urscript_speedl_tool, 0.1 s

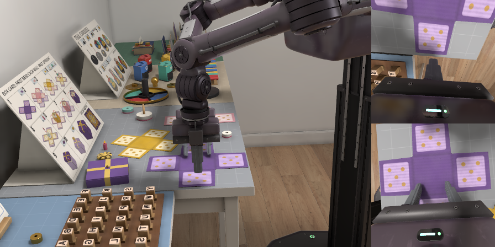R -1 551 1164, -1 88 -48, -100 0 2, 55. L -1 511 989, 0 100 -3, 100 0 -2, 0. Base. Camera 568, -2 37 93, 100 6 0

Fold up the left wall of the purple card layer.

speedl(in_tool([-0.019, -0.003, -0.010, 0.00, 0.00, 0.00]), a=5) # right
rq_move(128) # right
speedl(in_tool([0.000, 0.000, 0.000, 0.00, 0.00, 0.00]), a=5) # left
rq_move(255) # left
set_base([0.000, 0.000, 0.00])
